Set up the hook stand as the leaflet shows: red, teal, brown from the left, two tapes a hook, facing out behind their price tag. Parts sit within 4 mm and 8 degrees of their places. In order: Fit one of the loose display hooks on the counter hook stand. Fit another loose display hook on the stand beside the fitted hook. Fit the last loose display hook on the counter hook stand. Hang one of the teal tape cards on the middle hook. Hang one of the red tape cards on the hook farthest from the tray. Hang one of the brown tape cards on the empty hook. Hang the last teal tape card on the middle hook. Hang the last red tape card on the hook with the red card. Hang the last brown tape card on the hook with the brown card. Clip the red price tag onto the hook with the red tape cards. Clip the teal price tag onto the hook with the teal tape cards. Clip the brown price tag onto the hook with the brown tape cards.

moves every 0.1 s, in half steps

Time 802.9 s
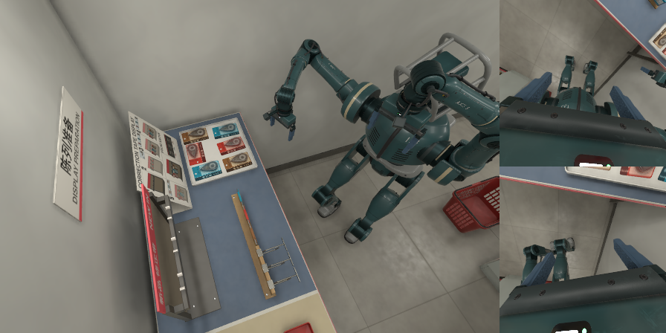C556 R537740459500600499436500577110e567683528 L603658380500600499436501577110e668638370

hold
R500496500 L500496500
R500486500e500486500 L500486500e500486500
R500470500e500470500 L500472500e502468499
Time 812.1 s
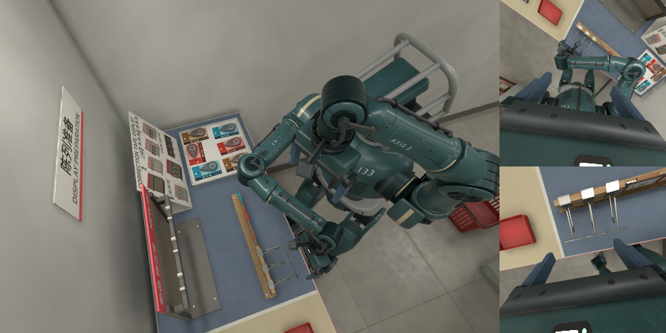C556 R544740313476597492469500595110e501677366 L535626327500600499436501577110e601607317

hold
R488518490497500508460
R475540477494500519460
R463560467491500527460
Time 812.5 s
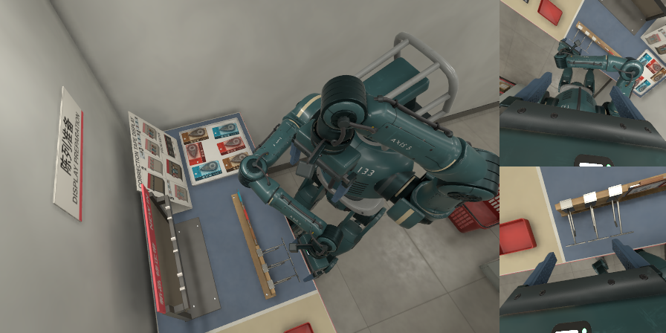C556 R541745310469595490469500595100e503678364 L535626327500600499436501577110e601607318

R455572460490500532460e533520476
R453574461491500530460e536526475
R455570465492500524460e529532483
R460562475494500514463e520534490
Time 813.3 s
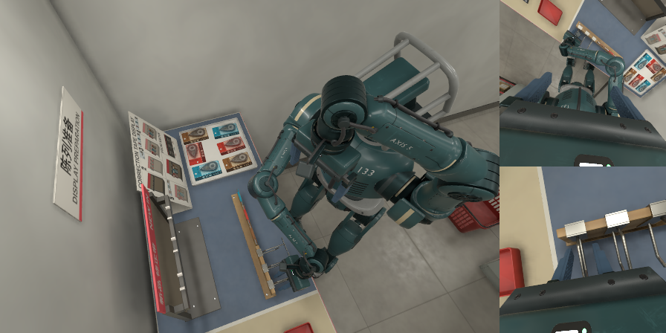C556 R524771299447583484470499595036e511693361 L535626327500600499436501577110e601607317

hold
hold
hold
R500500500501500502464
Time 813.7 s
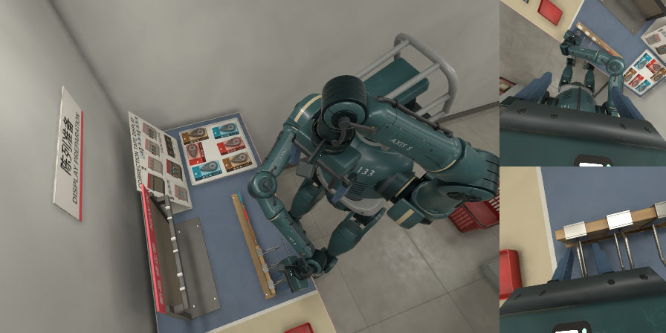C556 R524772299447583484469500595036e510694361 L535626327500600499436501577110e601607318

hold
hold
hold
hold
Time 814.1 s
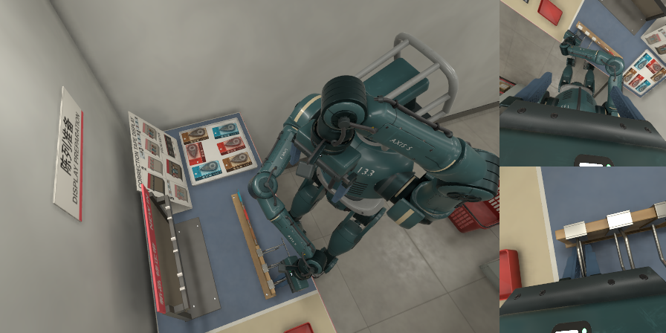C556 R524772299447583484469499595007e511694361 L535626327500600499436501577110e601607318

hold
hold
hold
R500498500
R500482500
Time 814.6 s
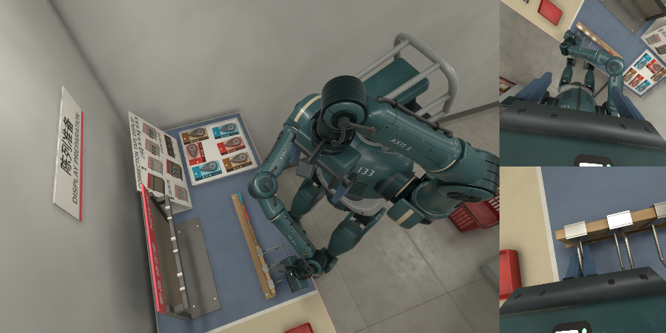C556 R524771299447583484469499595004e510694361 L535626327500600499436501577110e601607318

R497460499
R484436499
R465418498e469448514
R436412495e457438526
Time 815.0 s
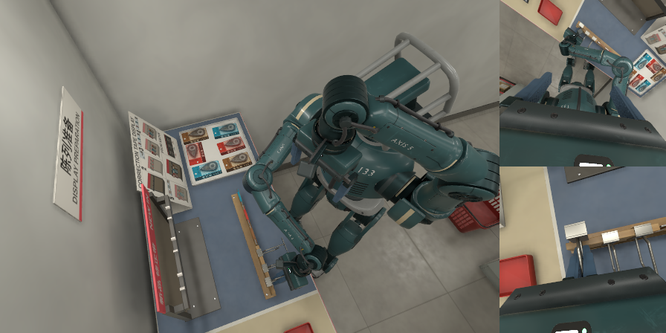C556 R519756299447583484469499595004e506686363 L536626327500600499436501577110e601607318

R423416495e456442532
R421418496500500500500e459448534
R421420496e464454534
R419426497e468460534
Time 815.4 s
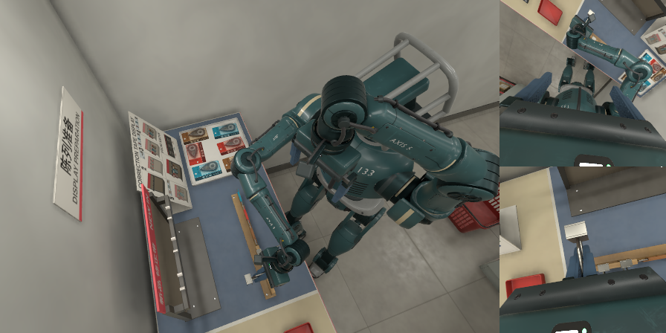C556 R502739298447583483469499595004e497675370 L535626327500600499436501577110e601607318

R417428496e473458534
R414430495
R413430493
R410436495
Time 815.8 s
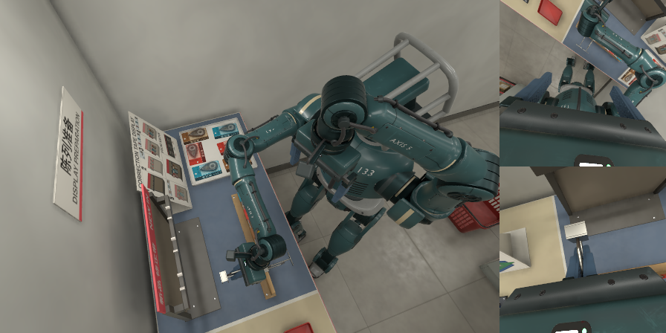C556 R483723297447583483469499595004e492667377 L535626327500600499436501577110e601607318

R406440492499500498500
R403450491501500497500
R407458489501500497500
R425474489
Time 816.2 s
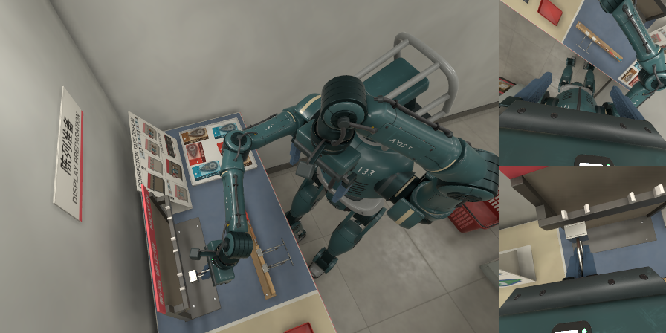C556 R463713296450585484469500595004e490665380 L535626327500600499436501577110e601607318

R445486490500498500500
R472494494
hold
hold
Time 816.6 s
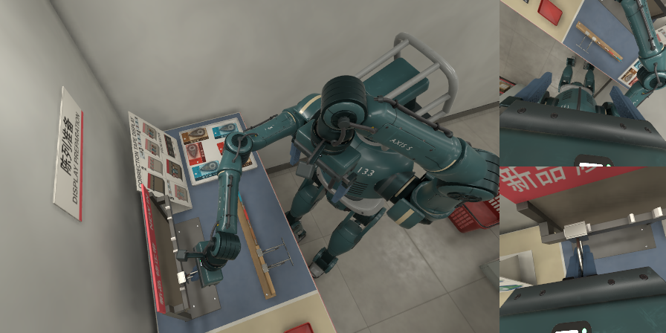C556 R457712295450585483468500595004e491666379 L535626327500600499436501577110e601607318

hold
hold
R490510494498500501500e504498498
R483522489496500502500
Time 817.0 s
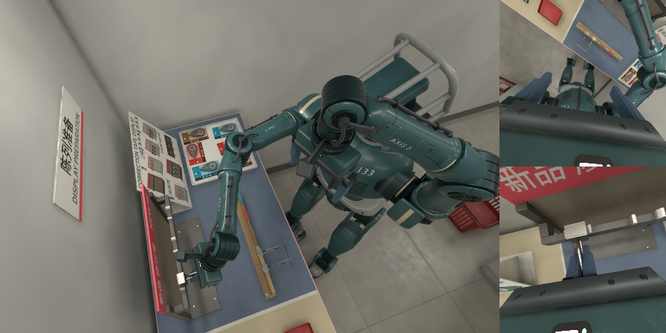C556 R456713294449584483468500595004e491666378 L535626327500600499436501577110e601607318

R487530493
R496534497
R500532500498500501500
R500528500
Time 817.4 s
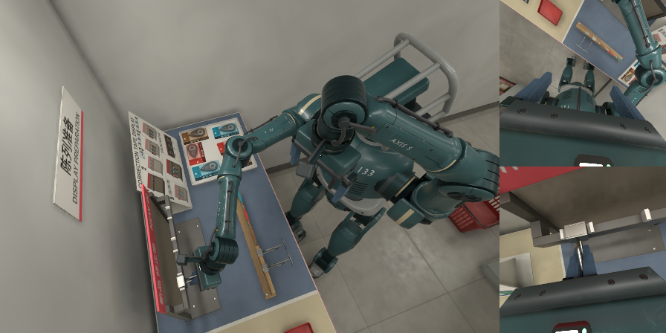C556 R455720293449584482468501595004e491669378 L535626327500600499436501577110e601607318

R500518500
R500506500
hold
hold
R500502500500500500540
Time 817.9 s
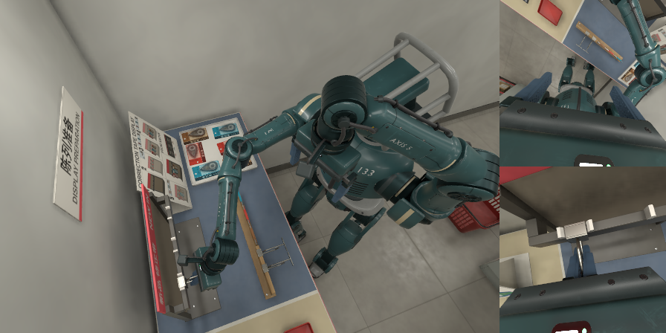C556 R455722293448584482469501595004e491670378 L535626327500600499436501577110e601607318

R500502500500500500540
R500500500500500500540
R500500500500500500533
hold
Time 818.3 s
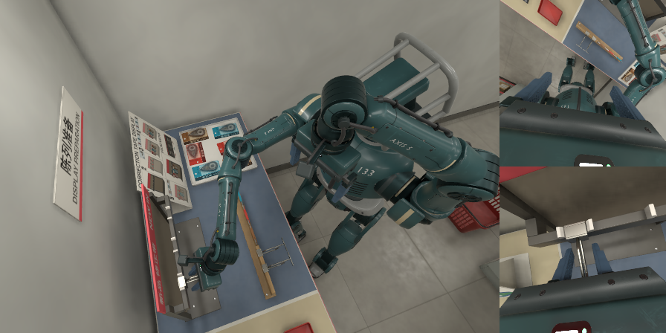C556 R455722293448584482469501595040e491670378 L535626327500600499436501577110e601607318

hold
hold
hold
R505488502
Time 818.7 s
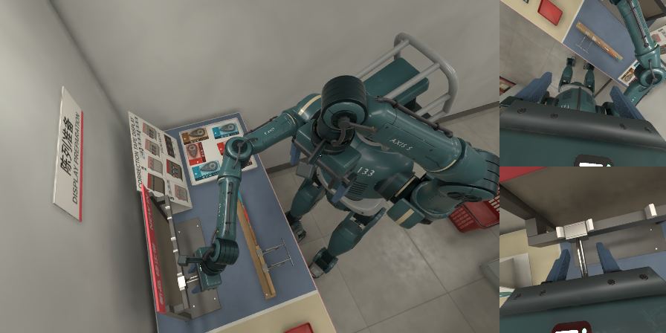C556 R455722293448584482469501595050e491671378 L535626327500600499436501577110e601607318

R516472505
R532450510
R549432517502500499500
R562422520e502446512
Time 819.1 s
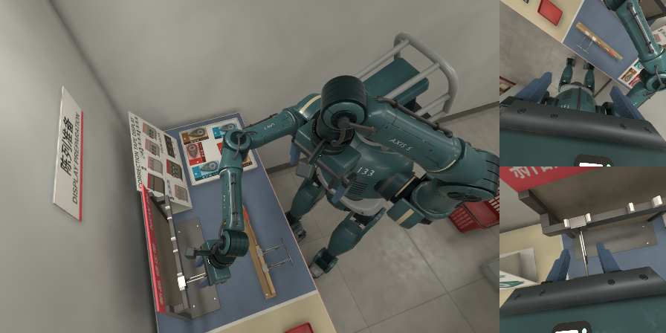C556 R464710296449584482468501595050e490665380 L535626327500600499436501577110e601607318

R569424521502502499500
R582440523
R592470527503502501500
R594504530e505484502
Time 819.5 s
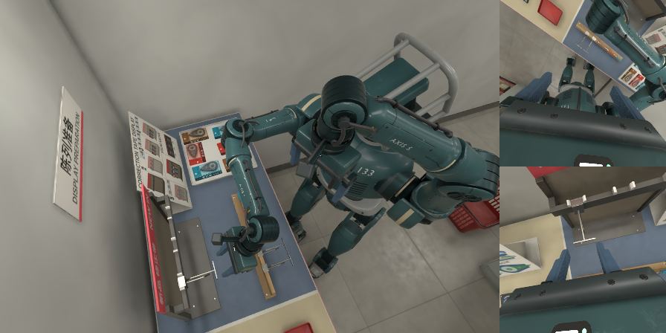C556 R480699301448584483469500595050e491655383 L535626327500600500436501577110e601607318

R589536528e502498499
R584560528500498500500e501510493
R576574526498498501500
R569580525
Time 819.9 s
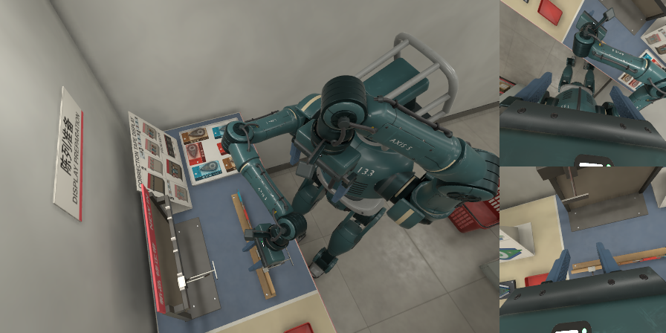C556 R498711307447583482469500595050e491657381 L535626327500600499436501577110e601607318

R564584523499500503500
R563586522
R560588521500498500500e514540470
R557590520e515540472
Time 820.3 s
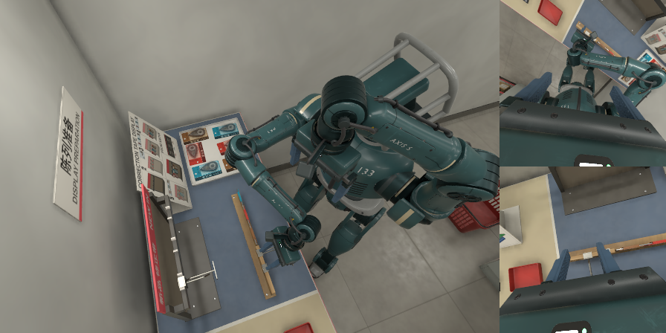C556 R513732312446582481468500595050e493666376 L535626327500600499436501577110e601607318

R556590521
R555590519499500498500
R554592517
R539582511501502497500e524552476
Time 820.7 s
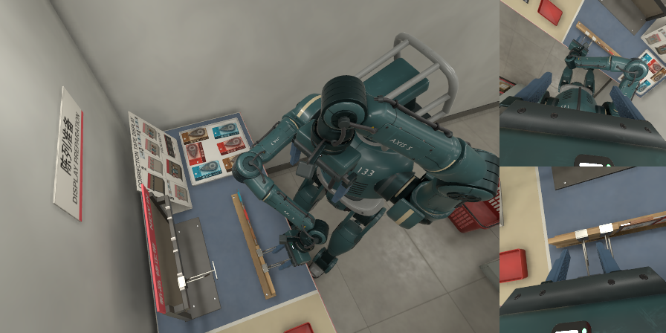C556 R524750315446582481468501595050e498678369 L535626327500600499436501577110e601607318

R522564504e519534484
R510540502501500497500
R501518502
hold
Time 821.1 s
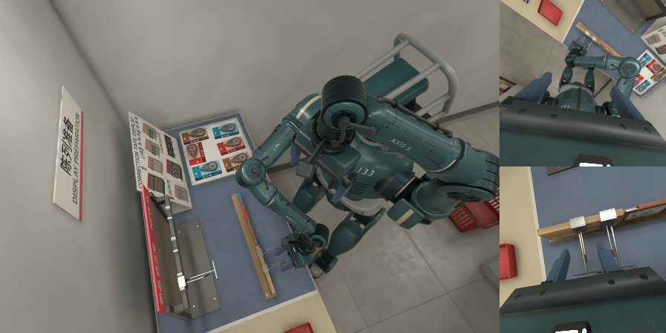C556 R526760316447583482469500595050e501683367 L535626327500600499436501577110e601607318

hold
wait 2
R491512496503500501486
R479528490
R472538490
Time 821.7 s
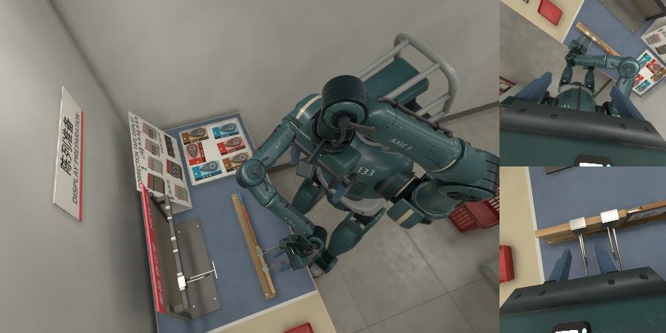C556 R524763315447583483469499595039e501685367 L535626327500600499436501577110e601607318

R473542491
R477538494
R481530494
R489518497
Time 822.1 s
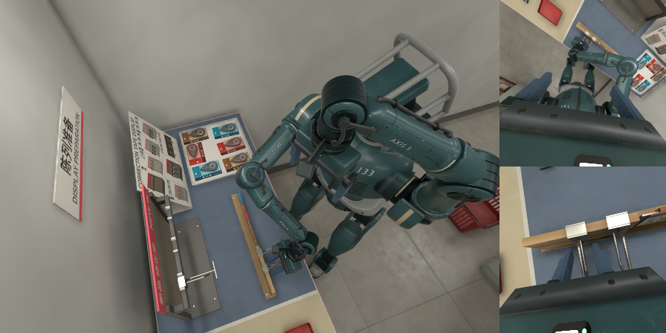C556 R519771314447583483469499595036e500690368 L535626327500600499436501577110e601607318

hold
hold
hold
R500500500500500500464
hold
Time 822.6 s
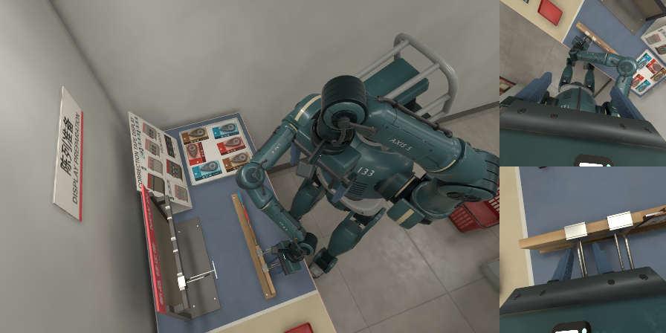C556 R519771313447583483469499595034e500690368 L535626327500600499436501577110e601607318

hold
hold
hold
hold
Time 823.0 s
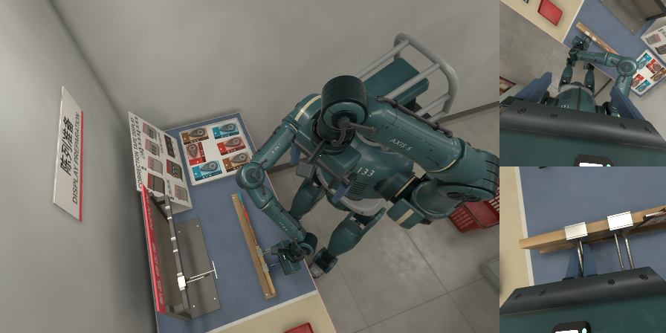C556 R519771313447583483469499595004e500690368 L535626327500600499436501577110e601607318

hold
hold
R500488500
R500470500e496476500
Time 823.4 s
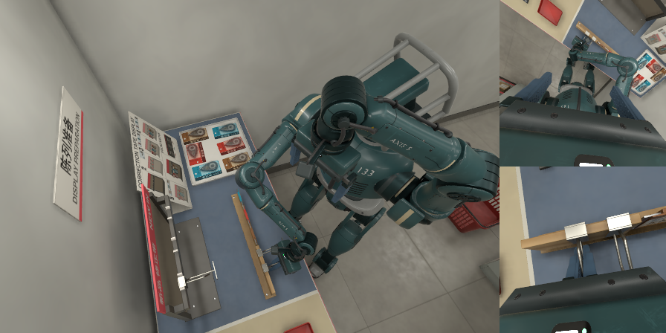C556 R519770314447583483469499595004e500690368 L535626327500600499436501577110e601607318

R489446501e486462507
R472424503e473448521
R446412505e461438534
R418412506e459434546
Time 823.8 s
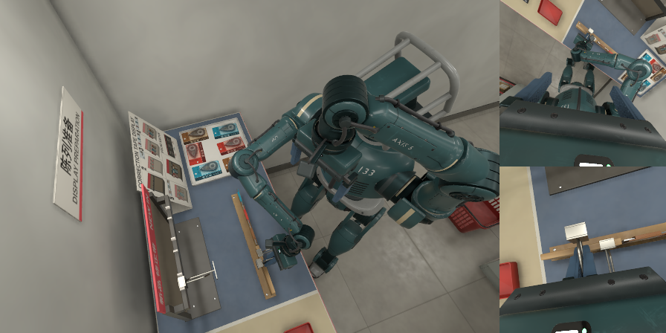C556 R513756314447583483469500595004e495679372 L536626327500600499436500577110e601606317

R419422513
R417424514
R413428515
R411434514501500497500
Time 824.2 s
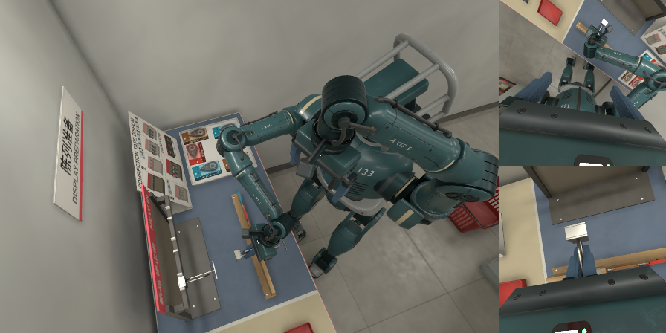C556 R495739318448583483469499595004e486668386 L535626327500600500436501577110e600608318

R408436514e475464560
R405438513e480466557
R404440511e485472553
R404442509
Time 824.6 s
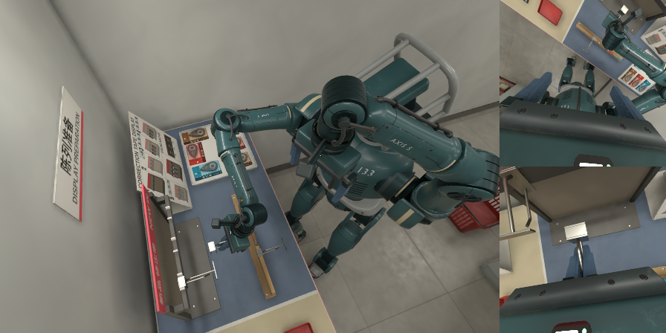C556 R472724321449584483468500595004e481661399 L535626327500600499436501577110e601607318

R403444507
R402446506
R411454503499500498500
R435468500
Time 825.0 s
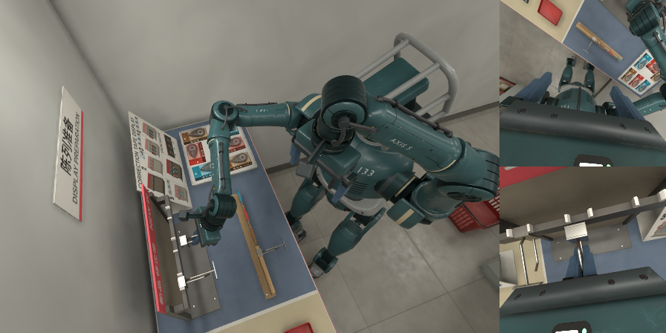C556 R452713322450585483468501595004e479659406 L535626327500600499436501577110e601607318

R459482499
R485494497
hold
R502500499
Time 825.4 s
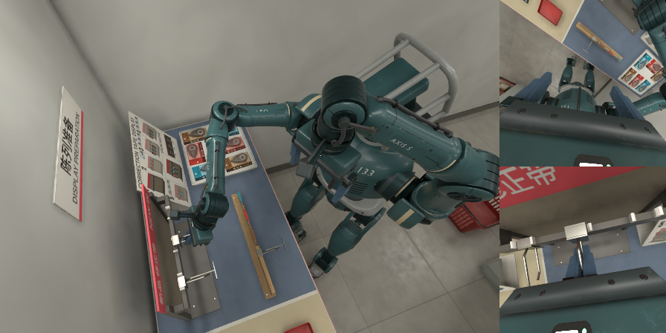C556 R449712322450585483468501595004e479659406 L535626327500600499436501577110e601607318

hold
hold
R489506497499502503500
R481516494
R484522495e501506493
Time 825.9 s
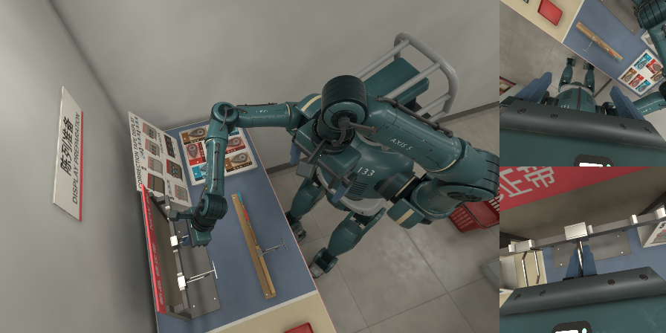C556 R447713321449584483469501595004e479660405 L535626327500600499436501577110e601607318

R489522497
R496522497
R498526501
R498528501
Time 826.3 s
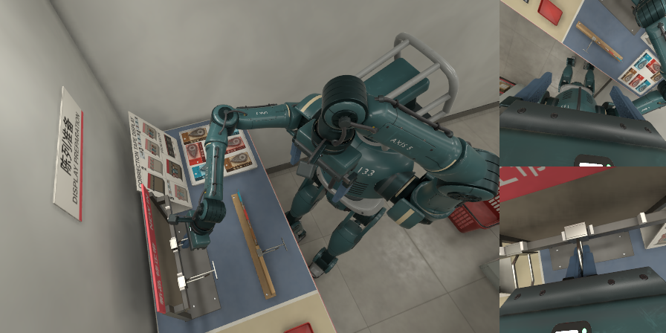C556 R446718320449584483469501595004e479662404 L535626327500600499436501577110e601607318

R498524501
R500514500
hold
hold
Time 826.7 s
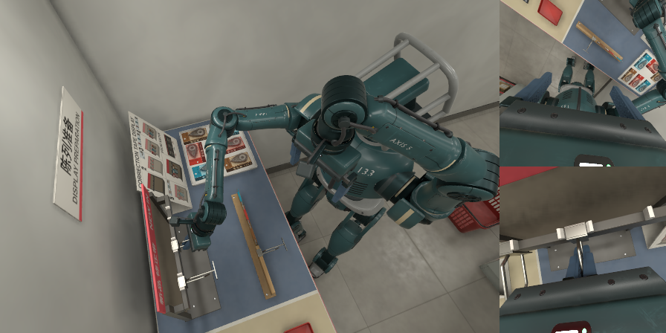C556 R446722321448584483469501595004e479664404 L535626327500600499436501577110e601607318

R499502498500500500540
R499502498500500500540
R500502500500500500540
R501500502500500500532
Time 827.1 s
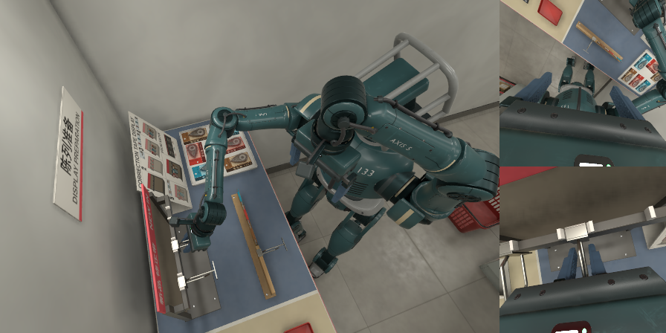C556 R445722320448584483469501595027e479664404 L535626327500600499436501577110e601607318

hold
hold
hold
hold
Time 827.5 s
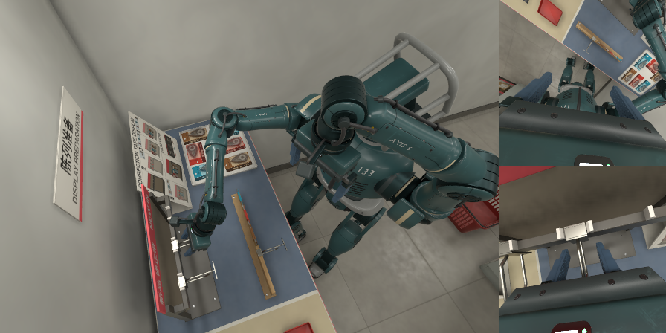C556 R446722321448584483469501595050e479664404 L535626327500600499436501577110e601607318

R502496499
R511480503
R526460507
R543438514e506460515
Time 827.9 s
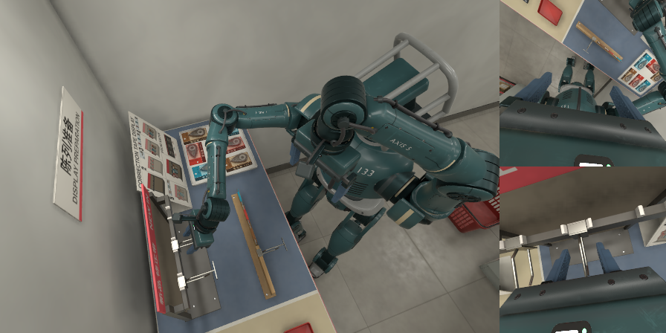C556 R450716322448584483469501595050e479662405 L535626327500600499436501577110e601607318

R560428516501500502500e508452516
R580440515500502504500e511456508
R592466513501502506500
R599504512502502504500
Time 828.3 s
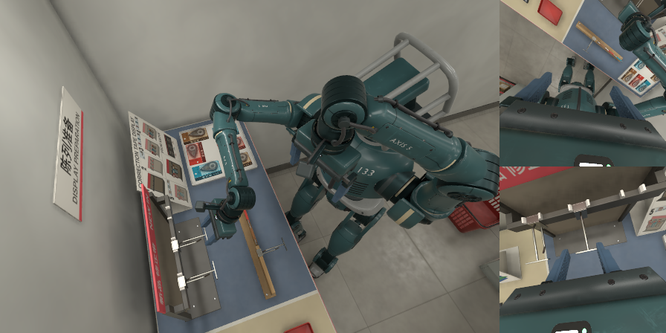C556 R467705325445582483470499595050e481653407 L535626327500600499436501577110e601607318

R599538512501502502500
R591562511
R586570510e507518461
R582576512e509518457
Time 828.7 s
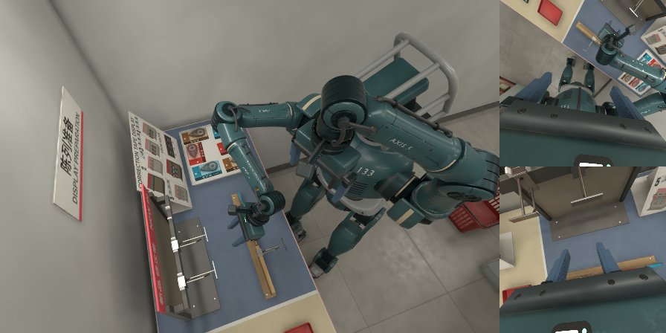C556 R487719327444581484471499596050e482655401 L535626327500600499436501577110e601607318

R580578511
R577580510499500498500
R576582508
R574584509
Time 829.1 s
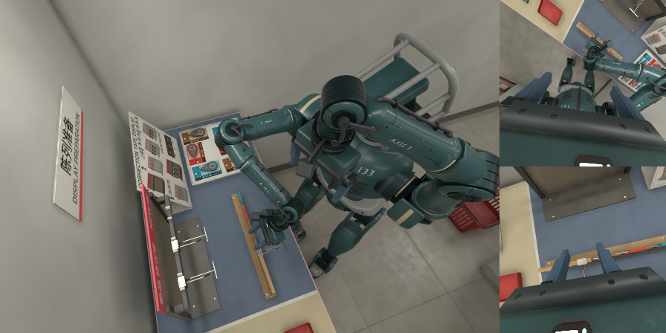C556 R504737329445582484471499596050e485663389 L535626327500600499436501577110e601607318

R573584507500498496500e523550445
R571586506e530550444
R568582505501498497500
R553568502501498497500
